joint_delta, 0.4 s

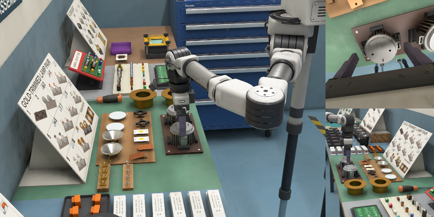R joints -66 84 90 135 93 95 115, 574 -10 77, -2 0 -100, -7 -100 0, 108. Torso joints 595. Base. Camera 766 1242 741, -10 -90 -43, -99 12 -2

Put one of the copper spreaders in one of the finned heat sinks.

R548540468328412536631460 T497 B500500500
